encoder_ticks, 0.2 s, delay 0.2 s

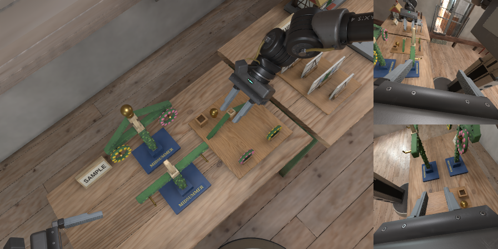R joints 95 45 -124 86 -24 44 -130, 547 -226 920, -11 75 -65, 99 14 0, 40. L joints 47 58 -39 120 -62 34 -120, 401 184 1038, -17 -90 -40, -98 15 9, 110. Torso joints 742. Base. Camera 276 -25 1594, 42 -11 -90, -51 -85 -13
3125,2561,635,3030,1776,2546,565,40,2583,2709,1603,3408,1342,2440,682,110,742,0,0,2048

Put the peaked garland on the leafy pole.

3037,2501,590,2765,1812,2713,477,40,2583,2709,1603,3408,1342,2441,682,110,742,0,0,2048
